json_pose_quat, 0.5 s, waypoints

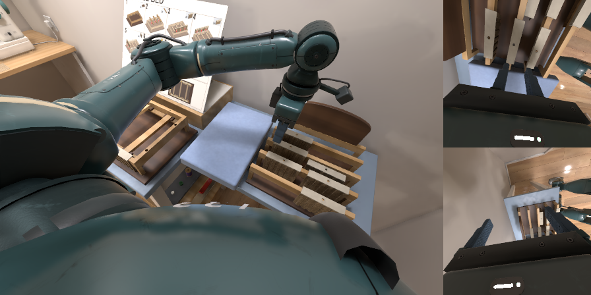R 548 -258 350, 0 -1 -100, -100 0 0, 110. L 439 71 133, 0 1 -100, -100 -2 0, 34. Base. Head 31 52. Camera 94 39 464, 53 32 -78, 52 -85 0
{"right": {"position": [0.548, -0.258, 0.350], "rotation": [0.001, 0.708, -0.706, 0.003], "gripper": 0.110}, "left": {"position": [0.439, 0.071, 0.133], "rotation": [0.003, -0.713, 0.701, 0.003], "gripper": 0.034}, "base": [0.000, 0.000, 0.000], "head": [0.548, 0.900]}

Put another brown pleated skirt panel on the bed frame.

{"left": {"position": [0.456, 0.033, 0.108], "rotation": [0.002, -0.703, 0.711, -0.001]}}
